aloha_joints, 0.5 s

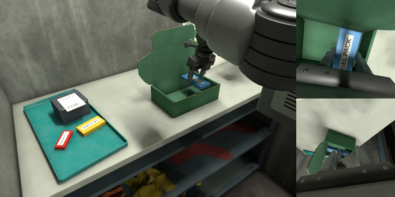R joints 91 44 -100 92 -55 30 18, 542 -206 156, -10 61 -79, -82 -50 -28, 55. L joints 96 -5 -111 87 -70 -8 3, 537 -21 95, 25 1 -97, 1 -100 -1, 58. Torso joints 788. Base. Camera -79 560 523, 74 -40 -54, -50 -86 -4
[1.676, -0.093, -1.933, 1.517, -1.223, -0.133, 0.051, 0.53, 1.596, 0.775, -1.742, 1.603, -0.965, 0.520, 0.318, 0.50, 0.788, 0.000, 0.000, 0.000]

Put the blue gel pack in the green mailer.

[1.541, -0.118, -2.006, 1.414, -1.135, -0.224, -0.008, 0.50, 1.596, 0.775, -1.742, 1.603, -0.965, 0.520, 0.318, 0.50, 0.788, 0.000, 0.000, 0.000]
